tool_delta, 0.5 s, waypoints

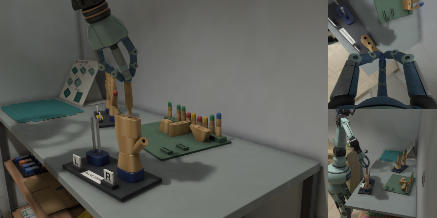R -95 79 730, 31 90 31, 93 -22 -29, 11, tips 0 -14 145, 11 7 144, -11 6 145. Base. Camera 372, -1 22 97, 100 3 0

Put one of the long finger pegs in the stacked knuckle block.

R487493532502498500505t500524485i473484478m528481475
